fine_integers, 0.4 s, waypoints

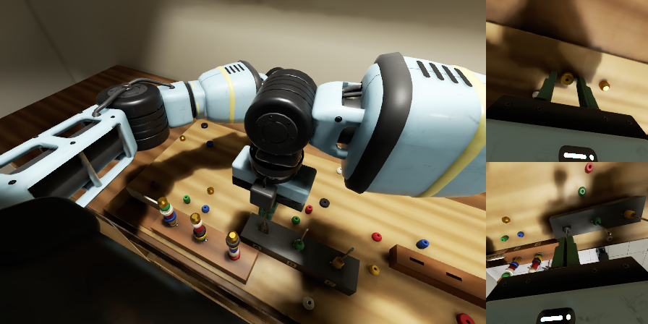R 390 82 930, 0 0 -100, -1 -100 0, 2. L 641 158 823, 0 0 -100, 0 -100 0, 40. Base. Camera 199 35 1269, 61 30 -74, 45 -90 0
39022,8244,93037,31411,-98,-49,250,64116,15764,82345,-31410,-22,-61,3963,0,0,0

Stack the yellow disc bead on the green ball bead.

39023,8231,91138,31402,-99,-59,4050,64077,15697,82323,-31443,-24,48,1863,20,-3,5
